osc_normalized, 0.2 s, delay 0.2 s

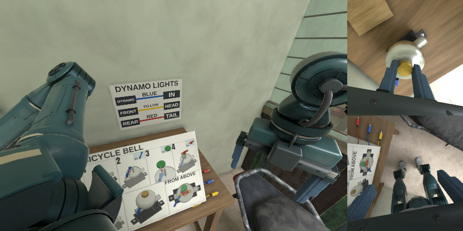R 352 6 337, 0 0 -100, 0 -100 0, 110. L -46 559 132, 0 0 -100, 8 -100 0, 26. Base. Camera 100 56 589, 68 53 -51, 62 -79 0

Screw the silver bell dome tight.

[0.000, 0.000, 0.000, 0.000, 0.000, 0.000, -1.00, 0.000, 0.000, 0.000, 0.000, 0.000, 0.006, 0.34, 0.000, 0.000, 0.000]
